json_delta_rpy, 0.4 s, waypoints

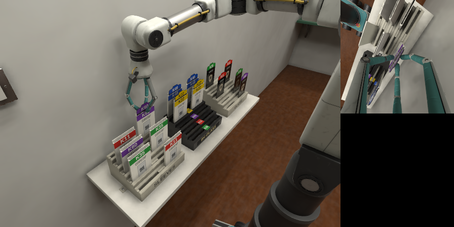R 561 17 231, 0 0 -100, 100 0 0, 21, tips 0 -17 199, 15 9 200, -15 9 199. Base. Camera 65 448 698, 51 -61 -60, -76 -65 0

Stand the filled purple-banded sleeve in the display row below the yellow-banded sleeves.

{"arm": {"position": {"x": -0.5, "y": 0.1, "z": -13.1}, "rotation": {"roll": 0.0, "pitch": -0.1, "yaw": 0.0}, "grip": 0.05, "thumb": {"thumb_x": 0.0, "thumb_y": 6.8, "thumb_z": 0.0}, "index": {"index_x": -6.5, "index_y": -3.7, "index_z": 0.0}, "middle": {"middle_x": 5.9, "middle_y": -3.7, "middle_z": 0.0}}, "base": {"forward": 0.0, "left": 0.1, "turn_left": 0.0}}
